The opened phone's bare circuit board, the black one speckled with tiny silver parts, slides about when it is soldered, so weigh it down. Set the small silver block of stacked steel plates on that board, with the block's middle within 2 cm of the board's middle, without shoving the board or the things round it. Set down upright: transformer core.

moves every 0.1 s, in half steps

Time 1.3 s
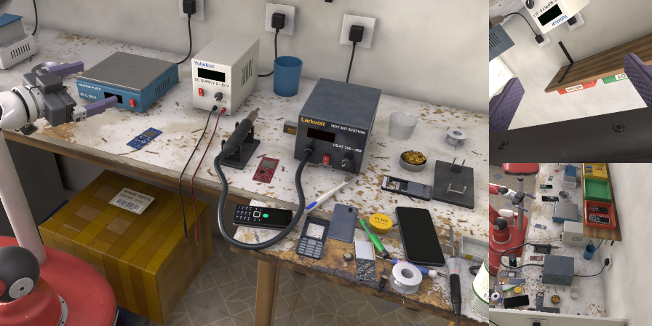C537 R428610460568507573432470567110e331634358

R501500498
R509500500497500501500
R520502504495500502492
R544506511489502503500
R569510515484504505492
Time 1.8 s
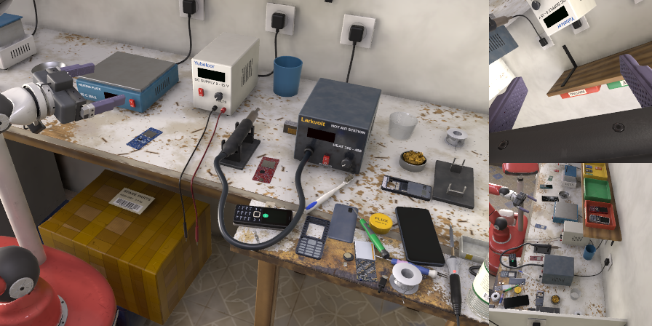C537 R435611462569512572433473569096e334630360

R591514521476506507500
R602516522469508510493
R603516520468510512500
R599514518467512514492
R594514516469514515500
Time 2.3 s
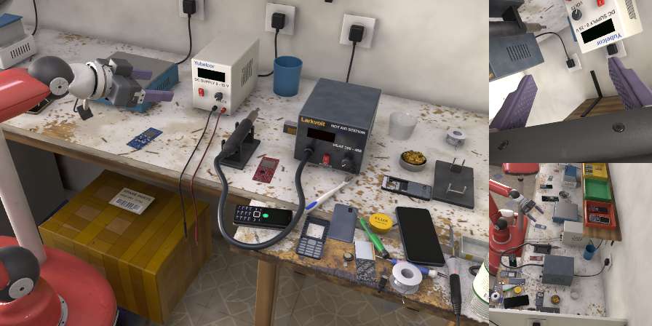C537 R461615467571539558441488580079e351613378

R590514515470516518493
R586512513473518519500
R586512513476520519492
R585514512479522521500
R584516514483526523493
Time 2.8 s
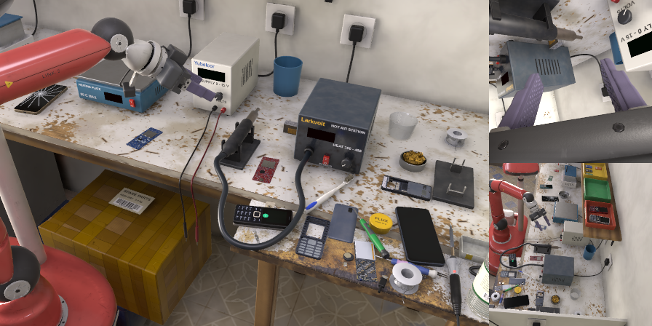C537 R485619472569564534458498591058e372604402

R585516515486528522500
R587518516488530521500
R590522520493530521500
R594528525496530520500
R590534527497528519500
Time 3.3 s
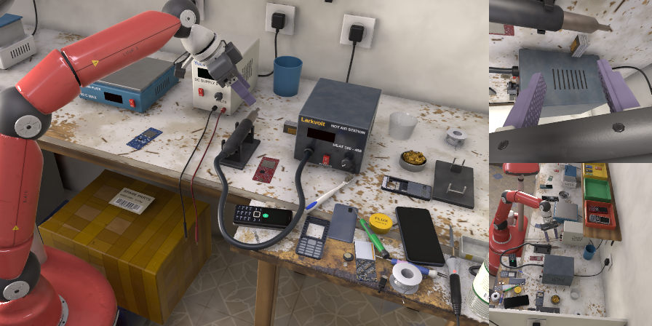C537 R509626477560579509485500599057e403608423

R584542530498526515500
R566544530499520511500
R545542527500510504500
R525532521500504500500
R512522511
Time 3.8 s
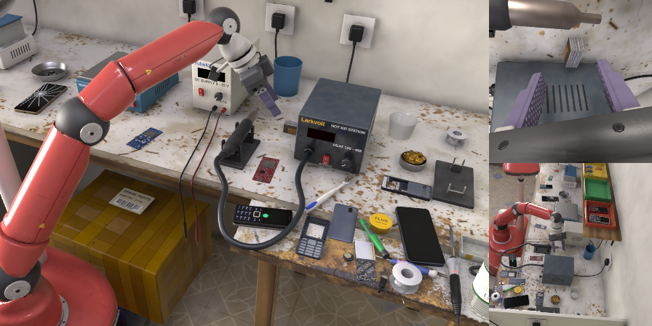C537 R523638484555584501497500600057e424620437

R503512506
hold
R498498499
hold
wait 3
R495496497
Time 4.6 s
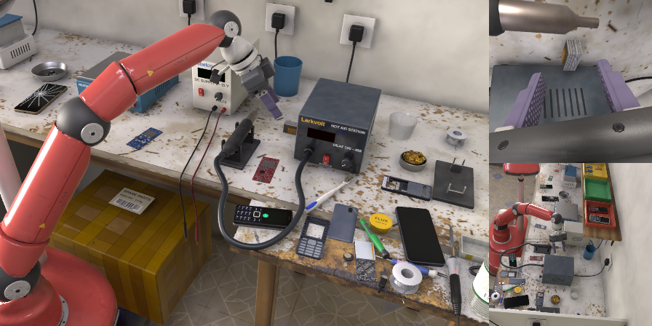C537 R524639485555584502497500600057e424621438

hold
hold
hold
R504506500
R514518499500500496500
R526536498501498494500e499502506
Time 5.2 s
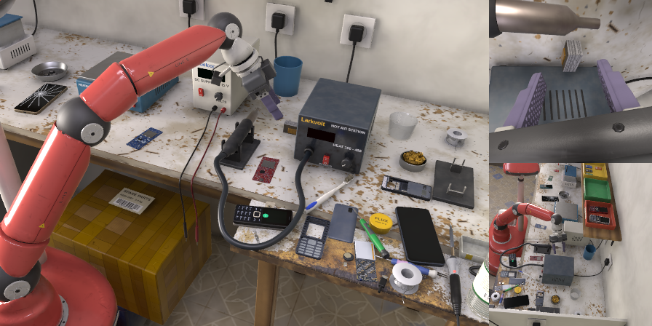C537 R525640485555583502497500600057e424620437

R532546500500498491500e501504507
R532544500e510508506
R525536500
R517524498
R509514500
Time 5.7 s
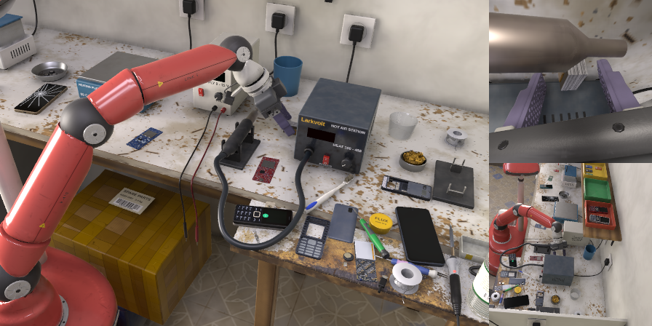C537 R533651485559581502496500600057e425622438

R503504499
hold
hold
R498496499500500500460
R498496499500500500460
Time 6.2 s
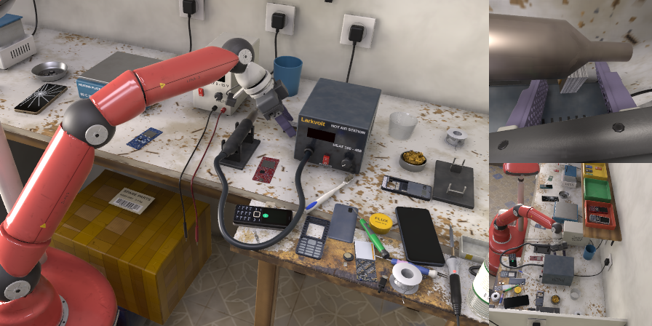C537 R534652485559581502496500600046e426622439

R497498498500500500460
R497498498501500498461
hold
R498498499500500500500
hold
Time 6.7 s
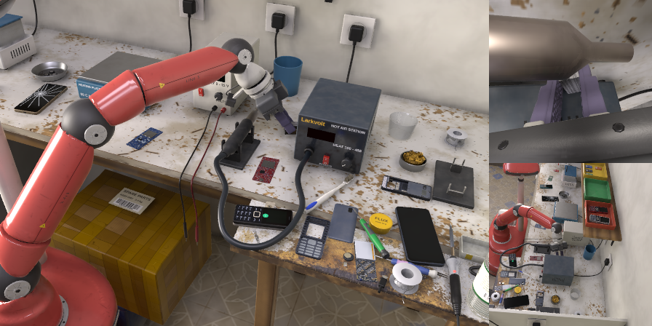C537 R534652485559581502496500600019e426622438

hold
R493486496
R486472492
R471454477
R458442461
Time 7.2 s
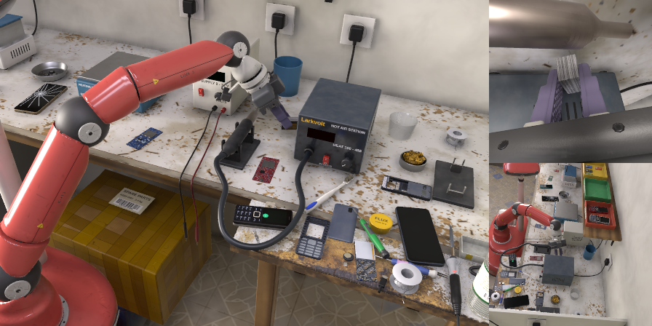C537 R530646482559581502496500600019e424620437

R451440436500502500500
R450446417
R460458403500504500500
R471466395500506500500
R487476392500506500500
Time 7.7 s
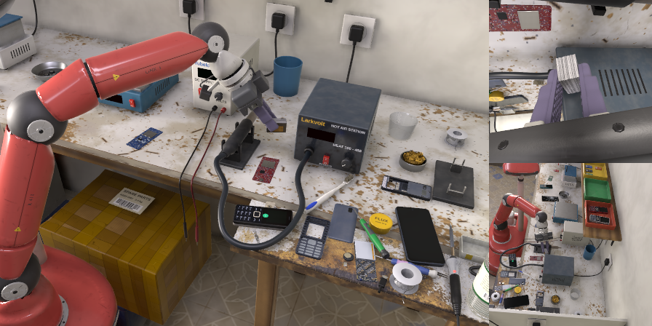C537 R520634458559581501499500600019e409610423

R499480390500506500500
R516486388500506500500
R527490389500506500500
R537496392498508499500
R544498396498508499500
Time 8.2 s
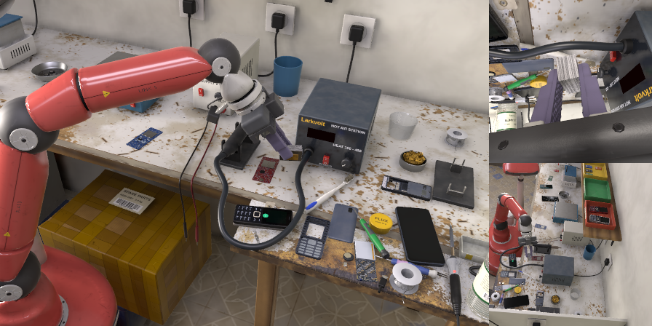C537 R527632428559581497506500600019e409609416

R549502399500508500500
R552504401501508498500
R558508404501506498500
R559510405498506499500
R561514406498506499500
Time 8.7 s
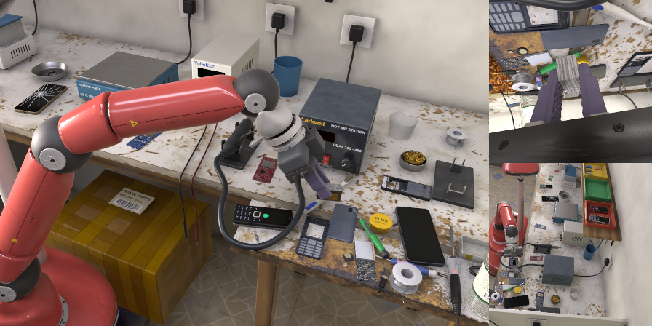C537 R541635405558581493511500599019e424615410

R559518409501506498500
R556524415501504498500
R550528422
R538532436498502499500
R524532452
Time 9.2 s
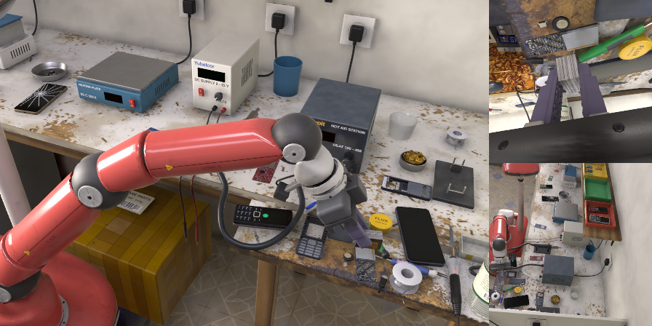C537 R555642383558581492514500599019e441627401

R511524472
R504516484
R498508495
hold
hold
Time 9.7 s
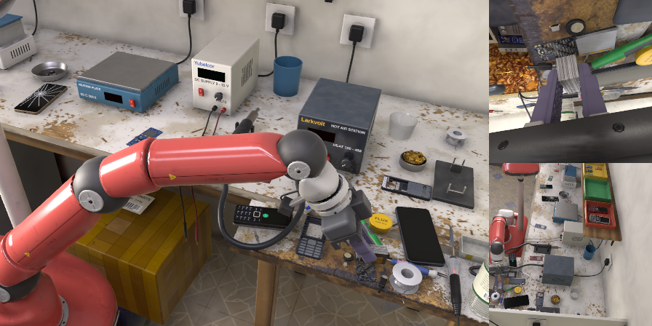C537 R557647379558581491515500599019e442628399

hold
R497502498501500498500
R497510498
R496514500
R496514500
R496512500
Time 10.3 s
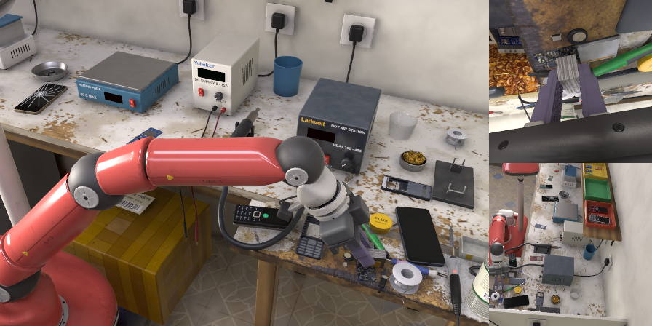C537 R557650379559581491515500599019e440626400

R498508499499500497500
R498504499
R498502499
hold
hold
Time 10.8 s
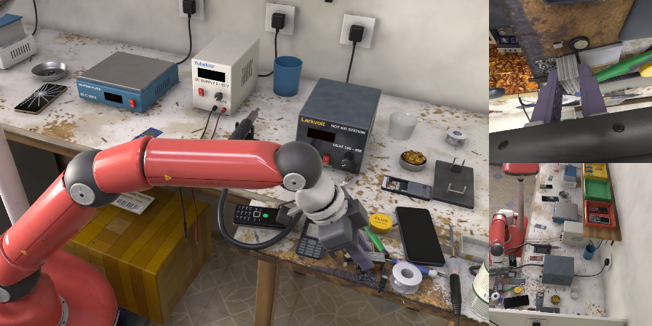C537 R557651379560580491515500599019e438625400

R498500499502500501512
hold
R497500498500500500500
hold
R496492500
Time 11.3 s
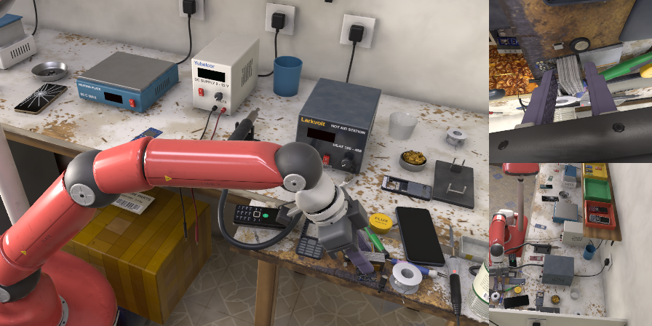C537 R557652379559580491515500599031e438625400

R496488500
R490476501
R483462502
R473444503500500500513
R464434503499500497500
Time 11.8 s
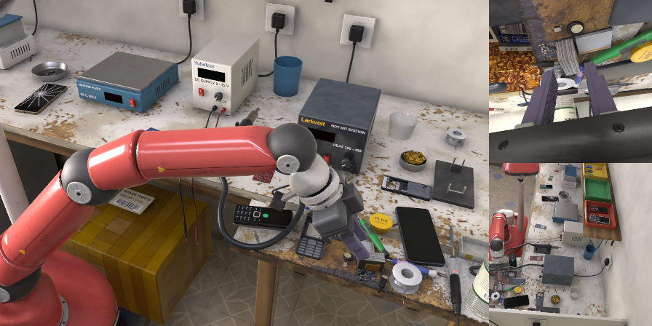C537 R553642380559580491515500599038e437624400

R457432504500500496526
R456438505500500496500
R466454504499500497513
R478470502499500497500
R488484500
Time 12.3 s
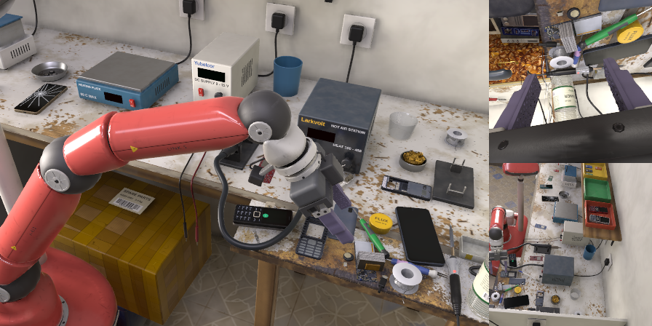C537 R545630381562578491515500599070e430618401

R493492501
hold
hold
hold
hold
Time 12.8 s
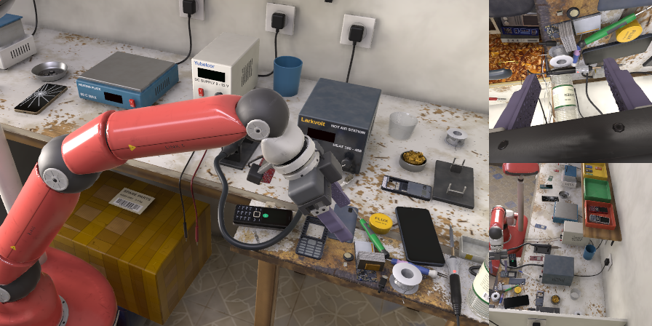C537 R544630381562578491515500599070e429618401

hold
hold
hold
hold
hold
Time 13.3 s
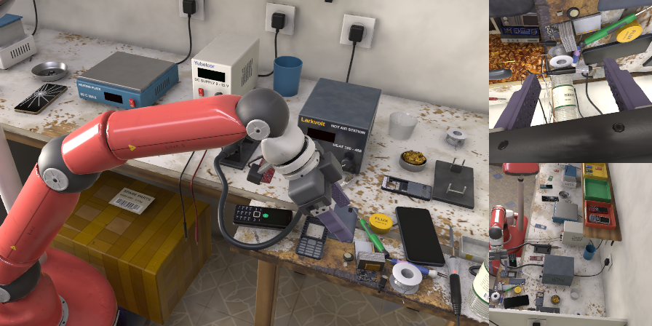C537 R544630381562578491515500599070e429618401

done
